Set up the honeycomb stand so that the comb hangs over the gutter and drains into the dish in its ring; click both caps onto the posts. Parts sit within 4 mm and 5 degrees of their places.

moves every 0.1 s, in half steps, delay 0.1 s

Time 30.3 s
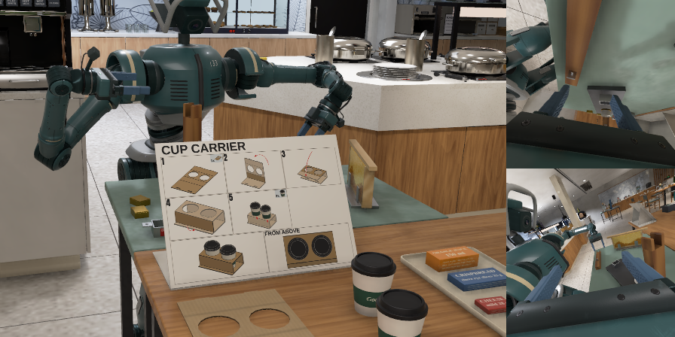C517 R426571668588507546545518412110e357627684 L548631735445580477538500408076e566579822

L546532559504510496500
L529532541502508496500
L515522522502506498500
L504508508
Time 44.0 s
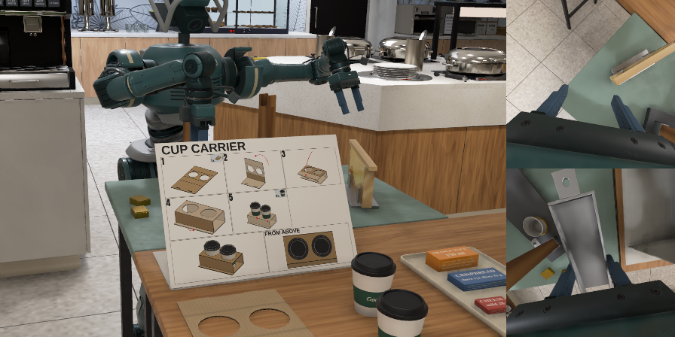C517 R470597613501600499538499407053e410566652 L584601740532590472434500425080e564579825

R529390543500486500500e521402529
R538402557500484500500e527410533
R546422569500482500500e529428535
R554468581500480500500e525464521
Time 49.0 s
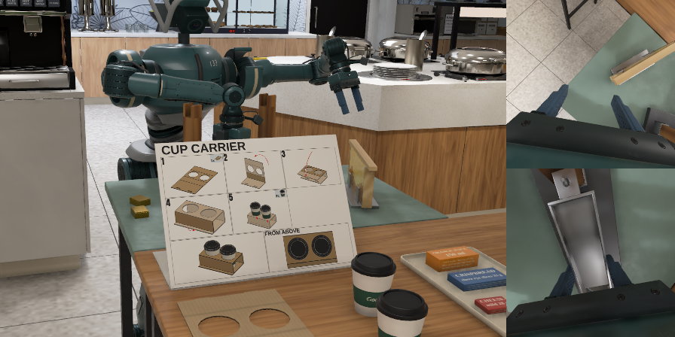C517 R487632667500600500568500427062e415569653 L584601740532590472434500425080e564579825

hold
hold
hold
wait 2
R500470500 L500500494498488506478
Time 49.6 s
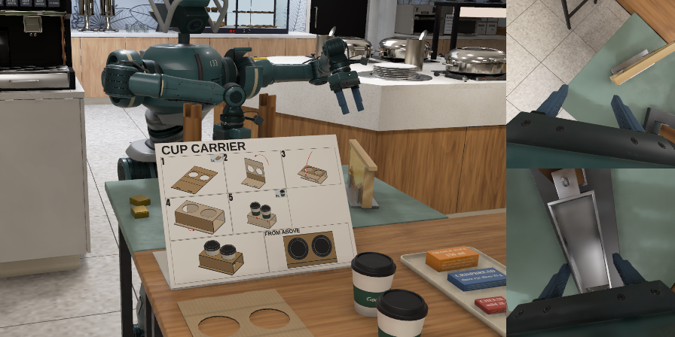C517 R487632666500600500568500427078e415569653 L584601740532590472434500425080e564579825

R496438502500502498500 L500500488494474512500
R478422515500516494500 L497502478490462516500
R457422527500530492500 L497500468491452520500
R431432528500540488500 L497500462491448524500
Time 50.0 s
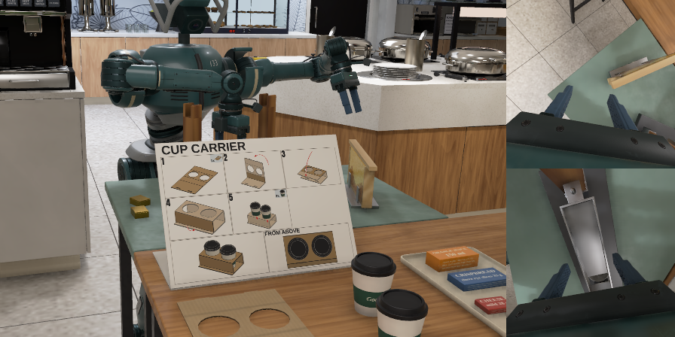C517 R484619669503600499562498421078e408561653 L584602736529592474453491412058e566573821

R413446524502546486500 L497500458489448524500
R402458515502548486500 L497498456489448524500
R396464503500548486500 L497496454489448522500
R394470487500546488500e365500530 L497498452489448522500e507460462
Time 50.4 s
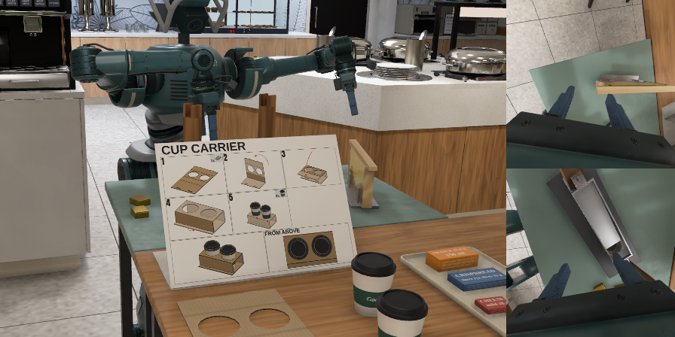C517 R465608673513599497531492405078e382558655 L583602727521595478494478403058e569564812

R393474477502546488500 L497498450487448522500e505464460
R393478465502544488500 L497498450487448522500e505472458
R395482455500544488500 L497500450489448524500e503472458
R396488445500544488500 L497498450489448524500
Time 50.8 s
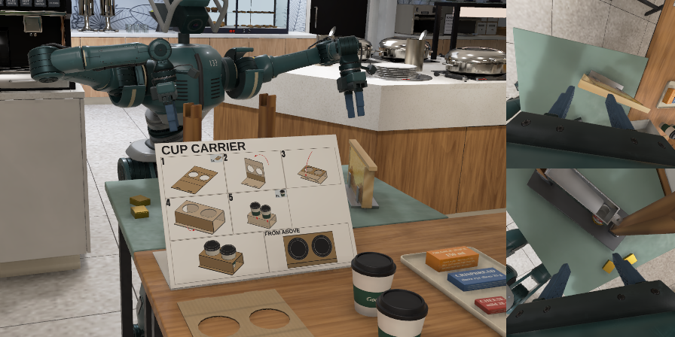C517 R442602668522597491497491400078e353564666 L582602716514596476536473411058e570557802

R398492437500544488500 L497498448489448524500
R404496429500542488500 L499500448489450522500
R408498421500542488500 L499500450489450522500
R412500414500542488500 L499500450489448524500
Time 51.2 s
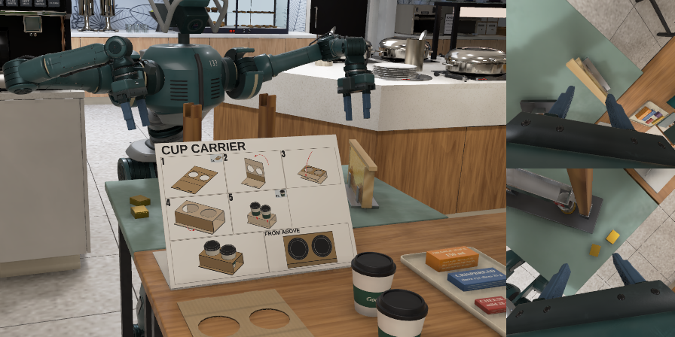C517 R420600654527595482464493407078e335575683 L582601705507596473572476435058e570554793

R418504412500542490500 L499502450489448524500
R432506418500538490500 L499504452487448522500e499492470
R448504427500536490500 L501506454489448522500e497490474
R465504447500530492500 L501506460489454520500e497492476
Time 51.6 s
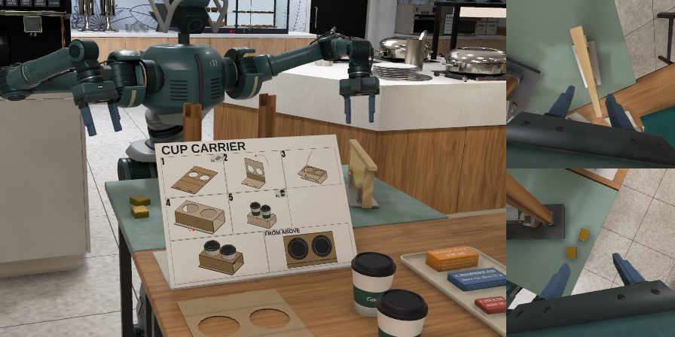C517 R403601636529592474438498422078e330578690 L581602694502594466595487470058e570552786

R479504465500524494500 L499510468491460518500e500500482
R492502484498514496500 L499510478492470514500
R498500496 L500512484494480510500
L500508492498490504500
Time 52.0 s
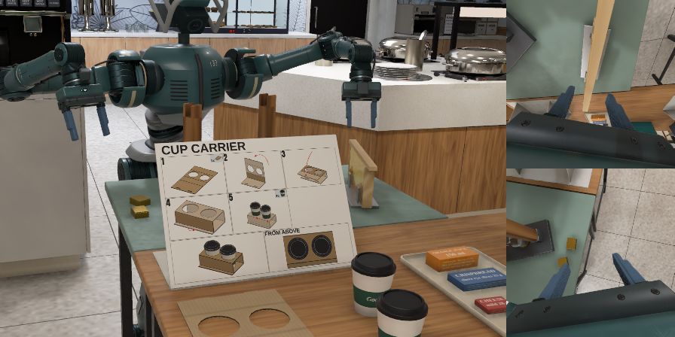C517 R399601629529591470427501432078e330579691 L581604688501592461600498498058e570553783

L500502496
hold
L500500500500500500500
L500504500
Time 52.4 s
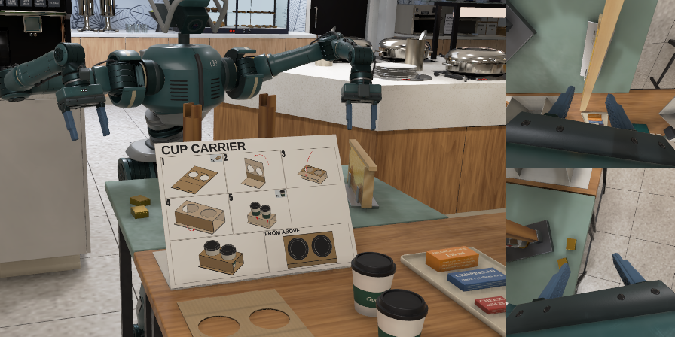C517 R399601629529591470427501432078e330579691 L581605687501592461600499501058e570552783

L502526490
L501550480498500500500
L501560474
L501556476500500500482
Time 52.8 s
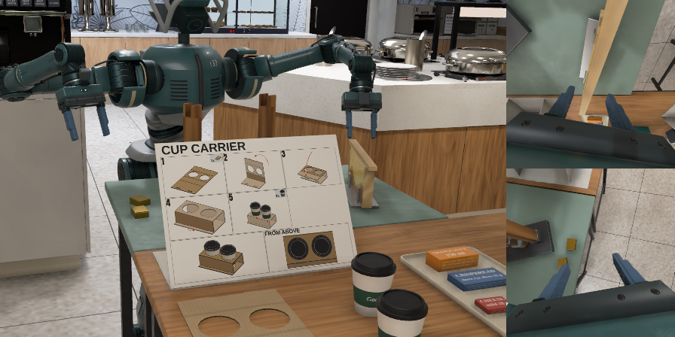C517 R399601629529591470427501432078e330579691 L581615682501592460600500501057e570556779

L501544480e499508476
L502532486
L500516494
L500506498
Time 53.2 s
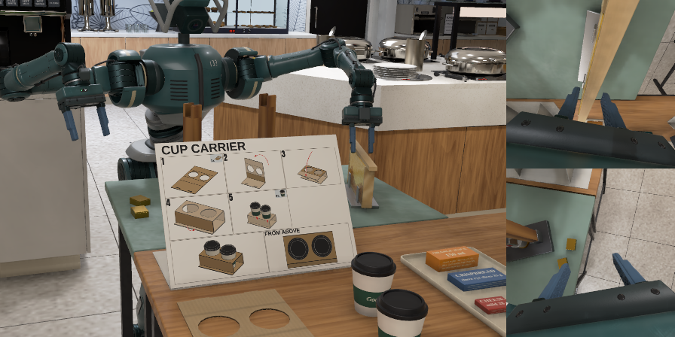C517 R399601629529591470427501432078e330579691 L581621680501592460600500501040e570557775

hold
L500500500500500500469
hold
hold
hold
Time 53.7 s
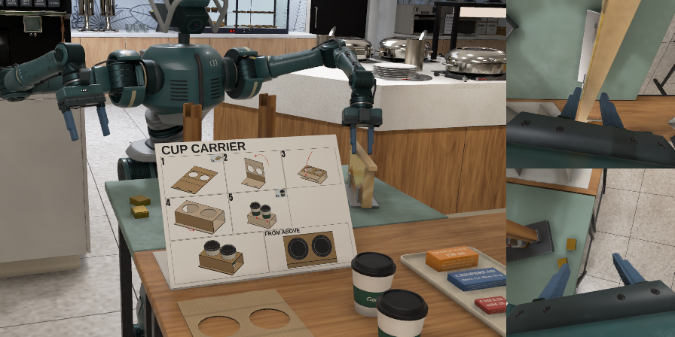C517 R399601629529591470427501432078e330579691 L581621680501592460600500501026e570557775

hold
hold
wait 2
L500480500
L498454500
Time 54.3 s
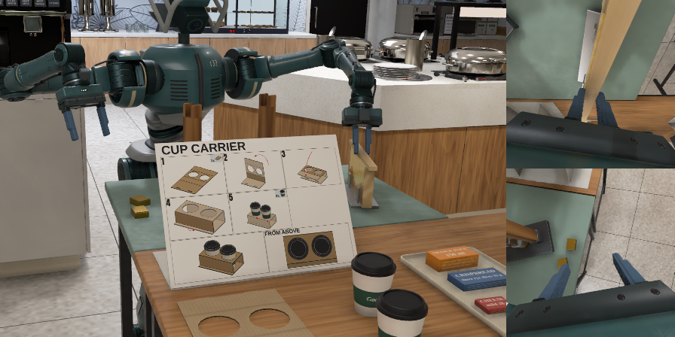C517 R399601629529591470427501432078e330579691 L582621680500592461600500501022e570557775

L488416494498504498500
L472396491496510498500e488462500
L439416478496520500500e486464488
L407448467498528500500e485472474
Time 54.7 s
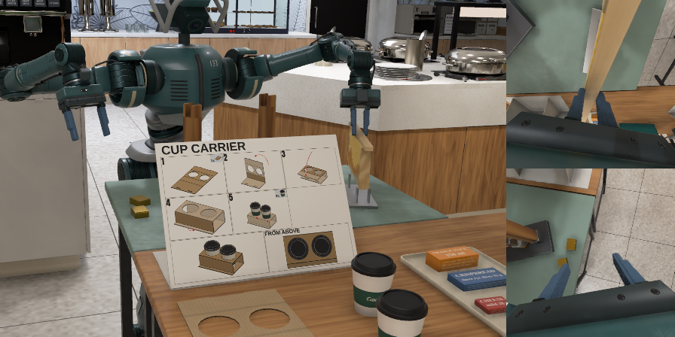C517 R399601629529591470427501432078e330579691 L575604678498592461600500493022e568551774

L391466463500530500500e485478464
L389468465500528500500e483480462
L389468465498526500500e479478459
L389466465498526500500e475478455
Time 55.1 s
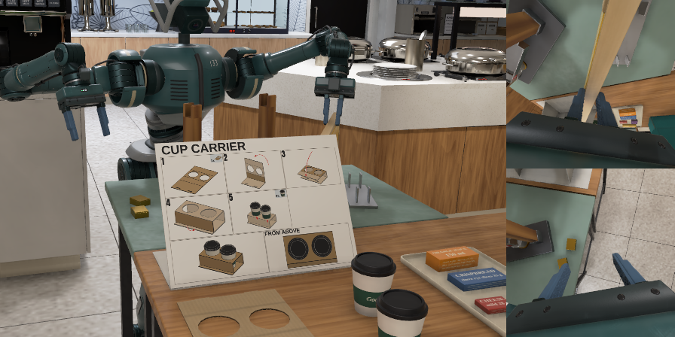C517 R399601629529591470427501432078e330579691 L551598670489592462596500471022e564546766

L391462465498528500500e473478451
L391458467500528500500e469480449
L393456469500526500500e463478449
L395454471498528500500e459478451
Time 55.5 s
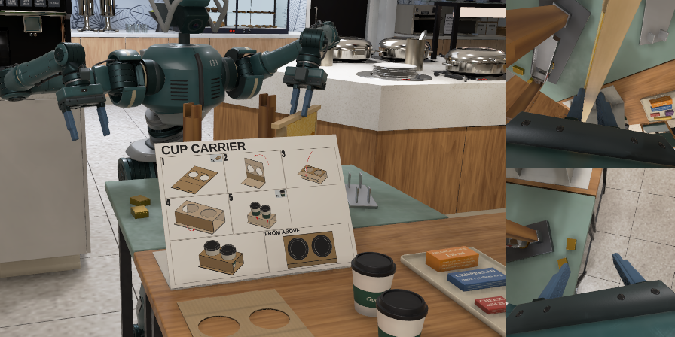C517 R399602629529591470427501432078e330579691 L524589662481592467586500450022e557541754

L395446475498528500500e457478451
L399444479498528500500e455480453
L412450484498526500500e457482461
L426458492498522502500e463486469
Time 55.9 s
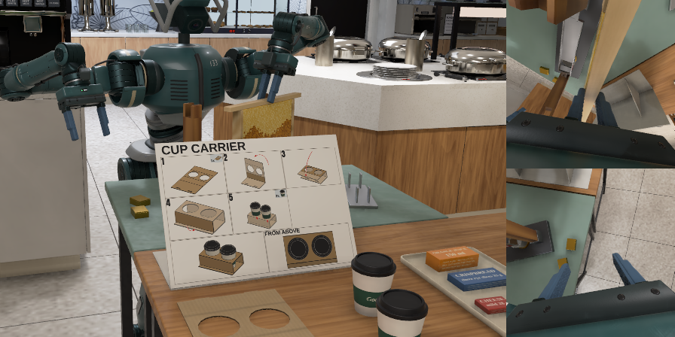C517 R399601629529591470427501432078e330579691 L505579658475592471575500434022e546537744

L444470500498516502500e476490483
L460482507500510500500e486492492
L480492507500504500500e494496498
Le500498502
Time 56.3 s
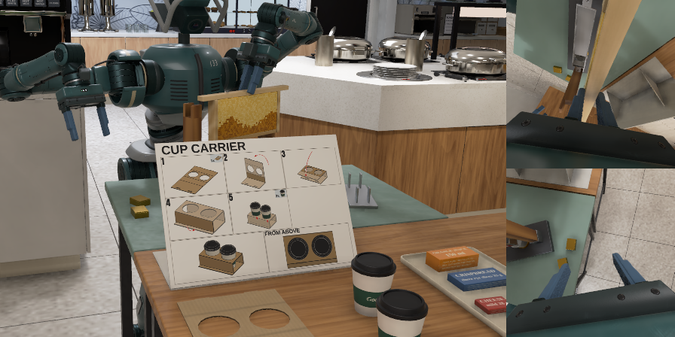C517 R399601629529591470427501432078e330579691 L496576658472592473570500428022e542536741

hold
hold
L490500512
L479504525498500502500
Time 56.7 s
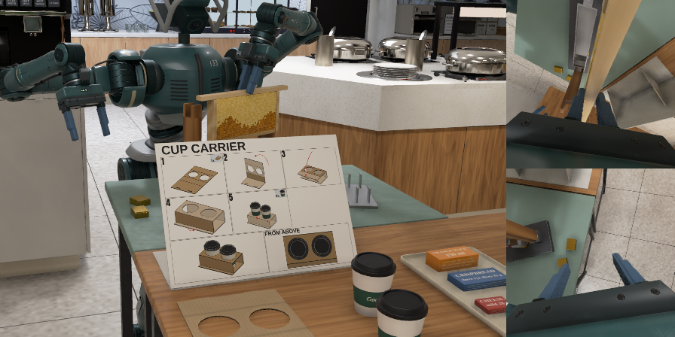C517 R399601629529591470427501432078e330579691 L495576659472592473570500428022e543535741

L471502535
L467502537
L473504529e500488512
L481504519e498490508
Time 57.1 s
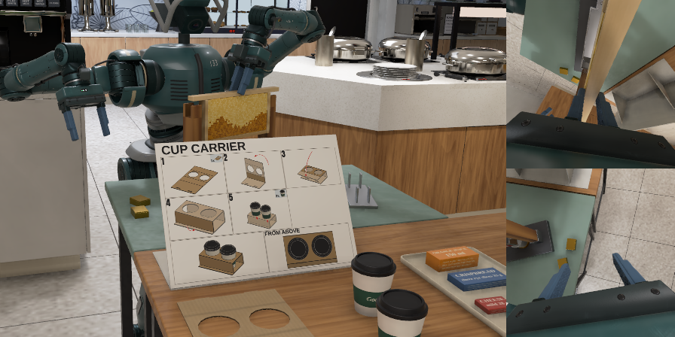C517 R399601629529591470427501432078e330579691 L489578666471592472570500428022e545534745

L492500510e498496504
L498496504e500498502
hold
hold
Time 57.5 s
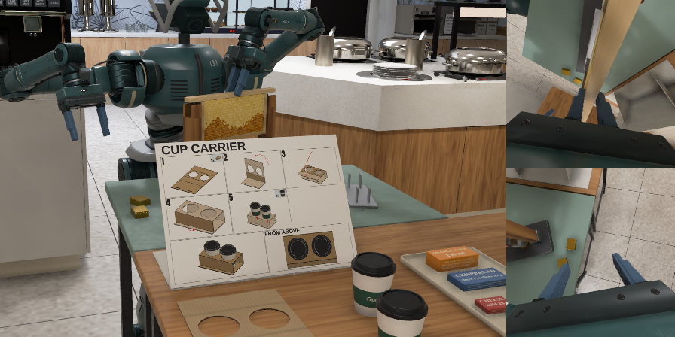C517 R399601629529591470427501432078e330579691 L488579667471592472570500428022e545533745

L500496502
L500498502500502500500
L498502500
L498506500
L500508502
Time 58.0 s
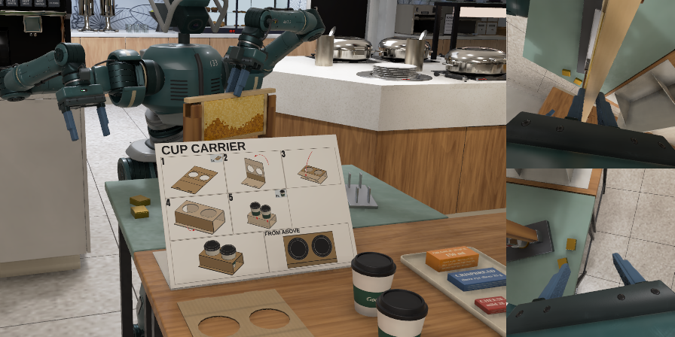C517 R399601629529591470427501432078e330579691 L487580667471592473569500428022e545534745

L500506502
L500506502
L500506502
L500506502
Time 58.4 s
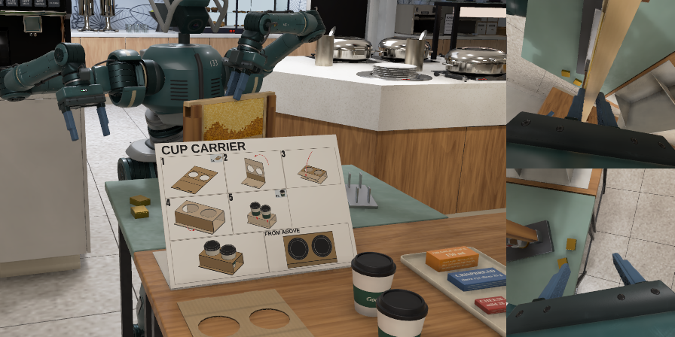C517 R399601629529591470427501432078e330579691 L487582667471592473569500428022e545535745

L500506500
L500506500
L500506502
L500506502
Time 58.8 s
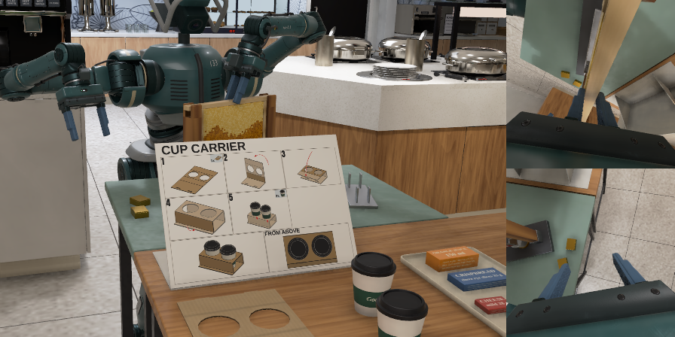C517 R399601629529591470427501432078e330579691 L487585667471592473569500428022e546536744

L502506502
L500508502
L500508502e500500500
L500506500e498498500
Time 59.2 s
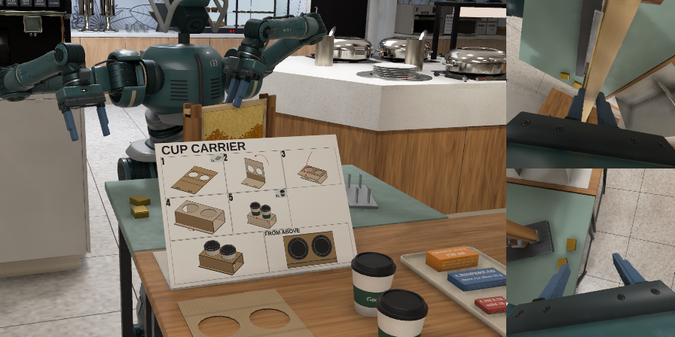C517 R399601629529591470427501432078e330579691 L487587667471592473569500428022e546536744

L500504500
L500506502
L500504502
hold
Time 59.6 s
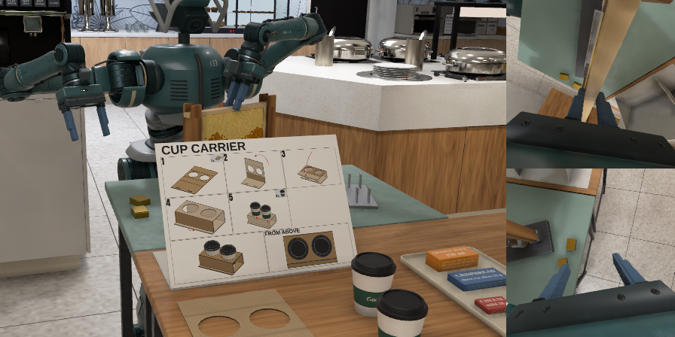C517 R399601629529591470427501432078e330579691 L487589667471592472569500428022e546536744

hold
L500506500500500500524
L500502500
L500498500
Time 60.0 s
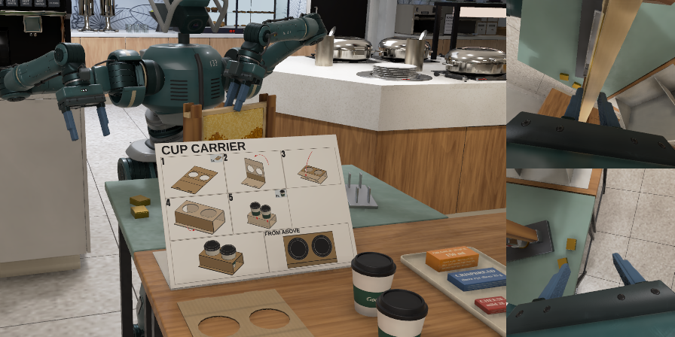C517 R399601629529591470427501432078e330579691 L487589667471592473569500428037e546537744

L500494500
hold
hold
hold
R516518504500508500495 L508472510
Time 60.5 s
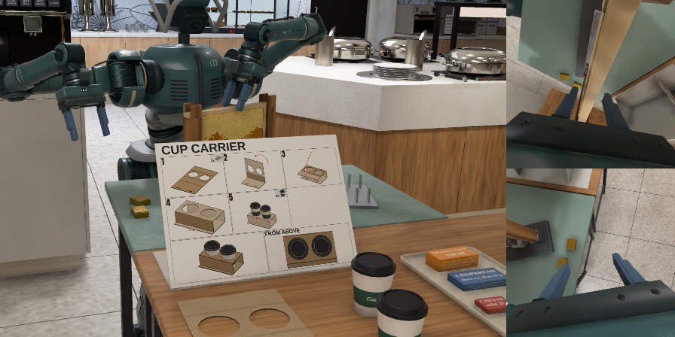C517 R399601629529591470427501432078e330579691 L487589667471592472569500428046e546537744

R534540509500514500500 L521444521
R552560517500518500500 L545430537500492500500e519476551
R563574520502522500500 L569434550500484500500e530478573
R569580522502522500500 L590454562500480502500e542492589
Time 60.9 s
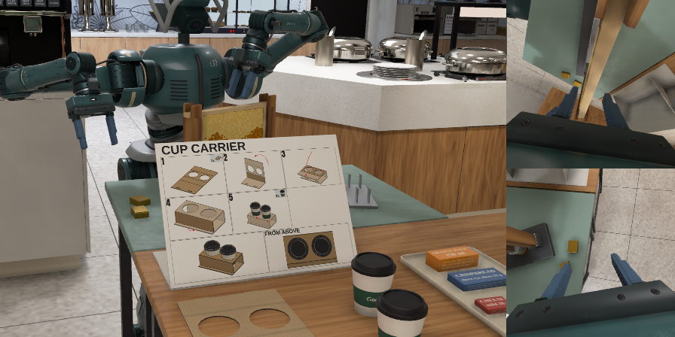C517 R408612632525591467420501440073e332578687 L494577673472592471572500431046e551532755

R569580522500522500500 L602480567500478502534e549510595
R561574518500520500500 L608502569500478500500e549524597
R550564513500516500500 L606516567500478500500e545534595
R534552505500514500500 L606528567500478500500e541544593
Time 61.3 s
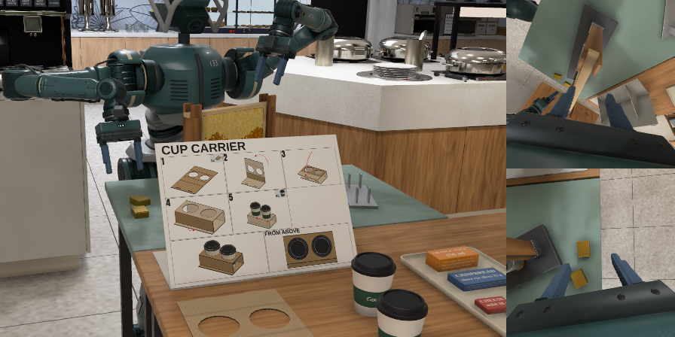C517 R422629636520591464411501454073e341577676 L517573688477591466583500444064e562537776

R522540499500510500500 L604538565500478500500e535550591
R510522500 L602546565502480500500e526556585
Re504494496 L600552563502480498500e520562581
R500500500 L596558561500480498500e514566580
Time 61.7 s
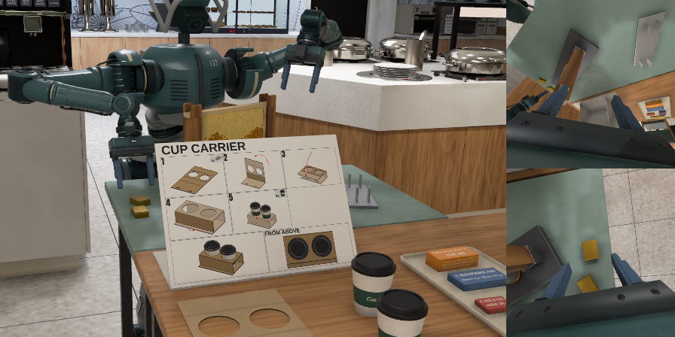C517 R426636636517591463409501459073e344576673 L540582702482591463591501458080e568550796

L592564559500480500500e508568574
L581562552500480500500e502562562
L569558542500480500500e497552548
L551546531500482500500e495538538
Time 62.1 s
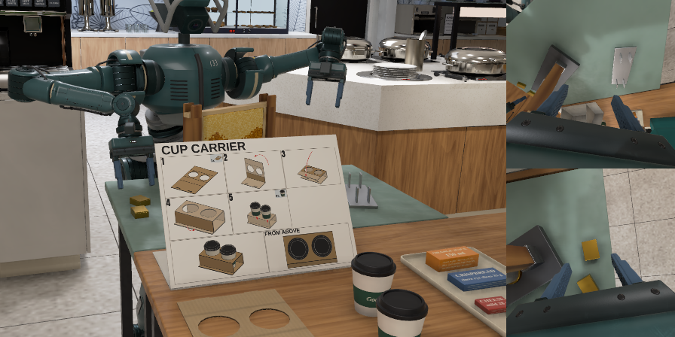C517 R426636636518591463409501459073e344576672 L559595714488591460596500472080e569564810

L535534521500486500500
L516516512502492498500
L504506504
hold
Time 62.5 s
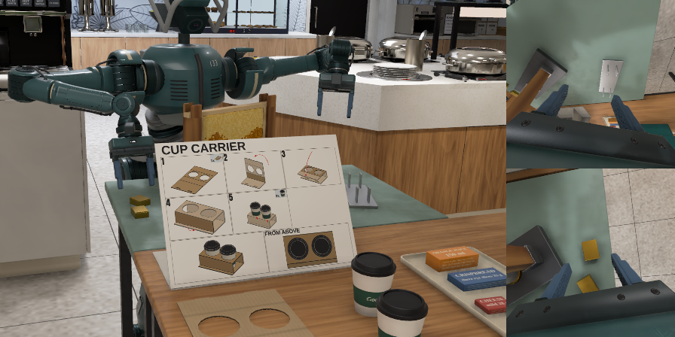C517 R426636636518591463409501459073e344576673 L565601718492591459598500480080e568567814

L500500500500500500500
R502504498
R506524490500502500500
R509548480
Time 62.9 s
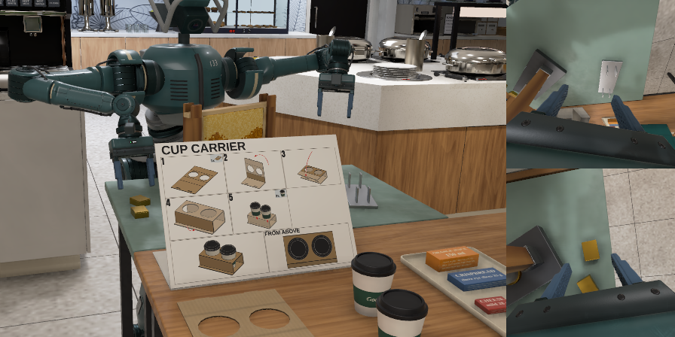C517 R427639634517591463409501460073e345576672 L565601718492591459598500480080e568567814

R511558478 L500500498
R509556478500500500482
R507544482
R506532488
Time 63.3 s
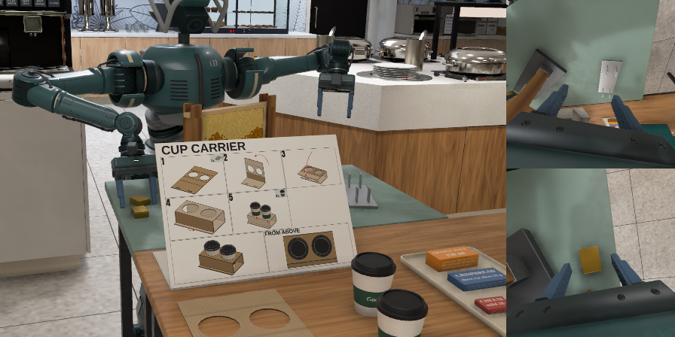C517 R429649630517591463408501460064e350579668 L565601717492591459598500480080e569567814

R504516494
hold
R500500500
R500500500500500500468
hold
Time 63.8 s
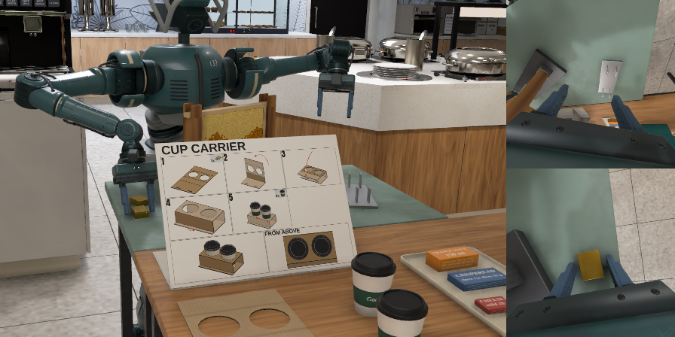C517 R429651629517591463408501460055e350579667 L565601717492591459598500480080e569567814

hold
hold
hold
hold
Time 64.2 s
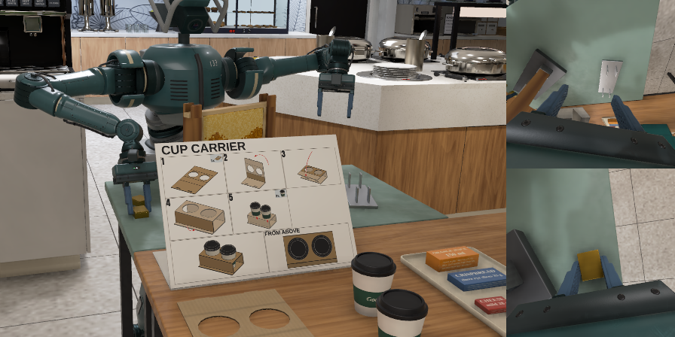C517 R429651629517591463408501460036e350579667 L565601717492591459598500480080e569567814

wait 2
R502478502
R506452506500498500500
R523420519500492500500
R539398533500488500500e512468494
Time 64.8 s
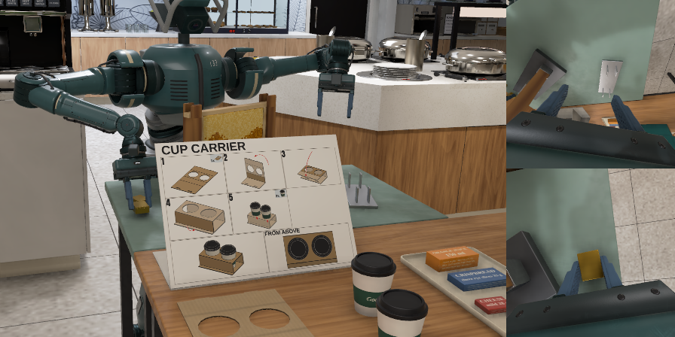C517 R430644630518591463409501458036e350577667 L565601717492591459598500480080e569567814

R545388543500488500500
R545386549500488500500
R541386549500486500500
R537384547500486500500
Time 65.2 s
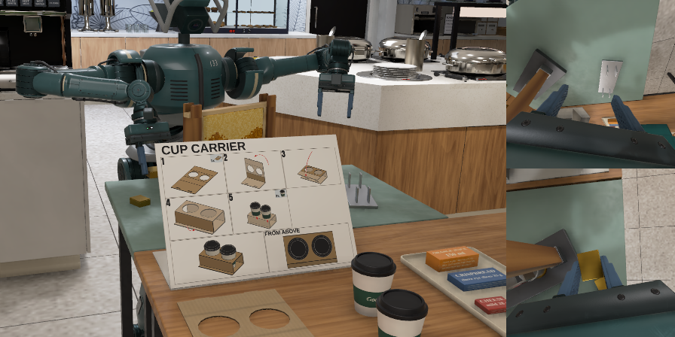C517 R440620640521591464413501450036e354569665 L565601717492591459598500480080e569567814

R533382545502486500500e528448491
R529382543502486500500
R527380539500486500500
R527380533500486500500
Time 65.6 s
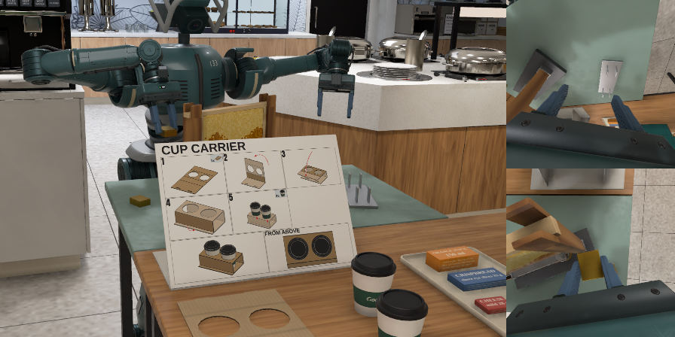C517 R447594649525591467419501441036e361558663 L565601717492591459598500480080e569567814

R528394517500484500500
R532418499500484500500
R532460483500490500500
R527496477500494500500e518490496
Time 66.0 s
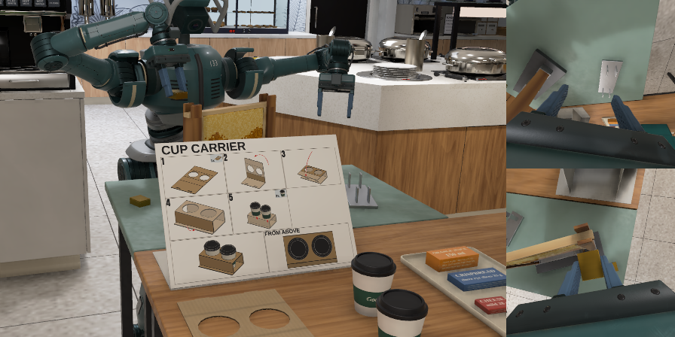C517 R453574652528591470426501432036e369551662 L565601718492591459598500480080e569567814

R518508484
hold
R500500500500500498500
hold
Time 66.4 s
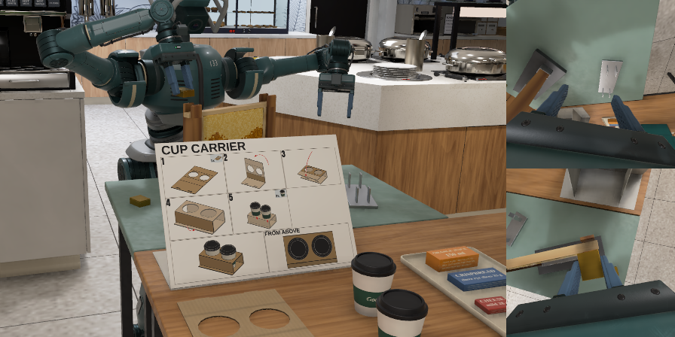C517 R456574649528591471428501431036e370550661 L565601717492591459598500480080e569567814

R502500498
R508504490
R515508482
R523508475498500500500
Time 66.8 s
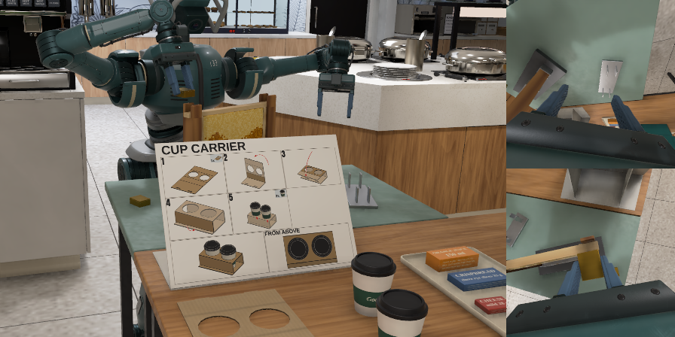C517 R458575647529591471428501431036e371550661 L565601717492591459598500480080e569567814

R525506475
R519506479
R514504486
R508502492
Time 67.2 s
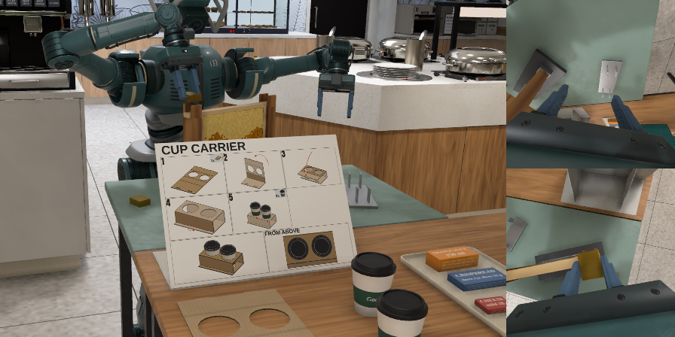C517 R462577643529591471428501431036e375551659 L565601717492591459598500480080e569567814

R502500498
hold
hold
R500500502
R500504502
